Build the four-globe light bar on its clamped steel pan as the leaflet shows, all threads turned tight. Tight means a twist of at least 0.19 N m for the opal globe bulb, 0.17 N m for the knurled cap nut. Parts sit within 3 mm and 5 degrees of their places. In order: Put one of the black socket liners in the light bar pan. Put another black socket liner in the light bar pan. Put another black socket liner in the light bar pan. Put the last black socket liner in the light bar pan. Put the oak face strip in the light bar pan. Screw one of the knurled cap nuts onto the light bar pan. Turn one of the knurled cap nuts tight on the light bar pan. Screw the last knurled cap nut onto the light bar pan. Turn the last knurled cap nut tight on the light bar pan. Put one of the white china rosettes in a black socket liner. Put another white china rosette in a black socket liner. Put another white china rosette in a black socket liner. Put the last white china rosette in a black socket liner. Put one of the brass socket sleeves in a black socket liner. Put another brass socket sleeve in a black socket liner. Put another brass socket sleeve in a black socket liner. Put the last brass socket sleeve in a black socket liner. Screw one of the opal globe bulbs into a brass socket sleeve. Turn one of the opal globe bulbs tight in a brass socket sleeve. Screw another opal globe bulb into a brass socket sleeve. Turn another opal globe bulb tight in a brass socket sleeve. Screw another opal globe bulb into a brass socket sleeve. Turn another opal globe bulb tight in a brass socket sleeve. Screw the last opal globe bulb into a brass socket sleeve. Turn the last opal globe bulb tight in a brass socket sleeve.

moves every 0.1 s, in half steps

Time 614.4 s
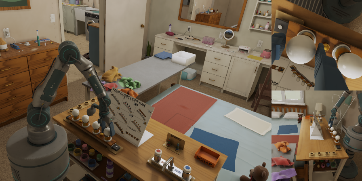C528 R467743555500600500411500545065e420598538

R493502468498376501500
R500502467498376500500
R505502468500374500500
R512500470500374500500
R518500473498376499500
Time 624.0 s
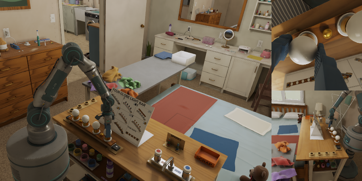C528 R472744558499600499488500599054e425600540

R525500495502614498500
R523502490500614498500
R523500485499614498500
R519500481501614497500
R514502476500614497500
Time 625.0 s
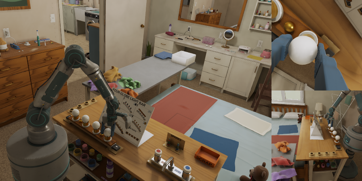C528 R480745550499600501598501478054e428602536

R487500481498586501500
R489502488500562500500
R494502495500534500500
hold
hold
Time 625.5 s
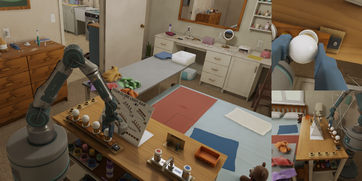C528 R478744547500600501573501432054e428601534

R496502496499522499500
R493502493499542499500
R489502492500552500500
R490502494500550500500
R493504495499534502500
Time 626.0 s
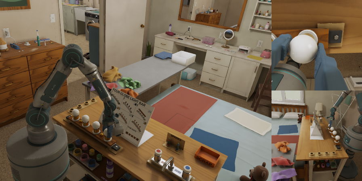C528 R477744546500600501551500414054e427600534

R497504498499518502500
hold
hold
R498504499500502500512
hold
hold
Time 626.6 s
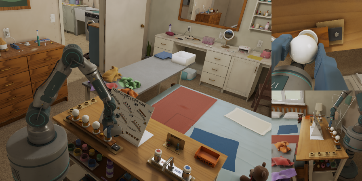C528 R476744546499600500545501411053e427600534

hold
R498502499
hold
R498496499
R499478497
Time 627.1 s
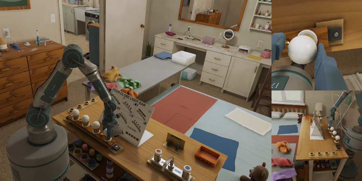C528 R476744545499600500545501410066e427600534

R500456496
R500432496
R496420498500498500510
R487422504500484500500
R475432514500468500500
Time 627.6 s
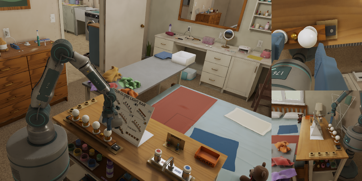C528 R475727545500600500551501414075e414594530

R460436524498448499500
R448434529500432500500
R442430531500422500500
R442430532500420500500
R440428534500418500500
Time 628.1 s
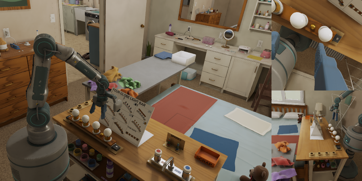C528 R463709553501600500591499459076e394588528

R440430532501420502500
R445436530501426502500
R452446526500434502500
R464458521500448502500
R474470513500464502500
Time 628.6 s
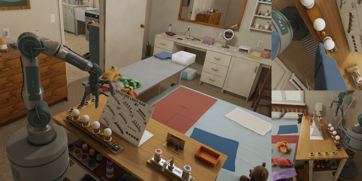C528 R451694560500600500599500515076e377586522

R487484506502482502500
hold
hold
hold
hold
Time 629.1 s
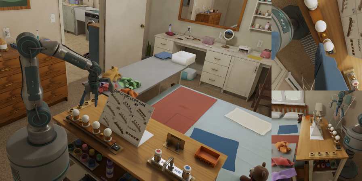C528 R451693560499600500598501520076e376586521

hold
hold
hold
hold
hold
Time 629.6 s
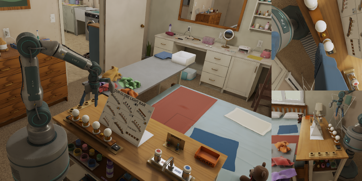C528 R451693560499600500598501520076e376586521

done
